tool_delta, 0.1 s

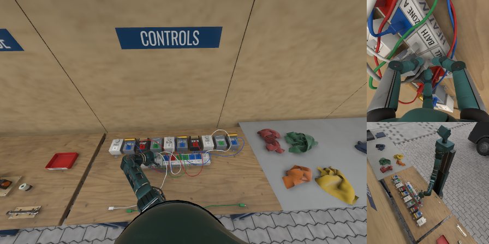R -222 805 421, 3 91 42, -88 22 -42, 22, tips 0 -20 153, 17 10 153, -16 9 152. Base. Camera 876, 0 72 70, 100 0 0

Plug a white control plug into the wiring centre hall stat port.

R492497494498504502503t500500500i500500500m497502501 B500500500
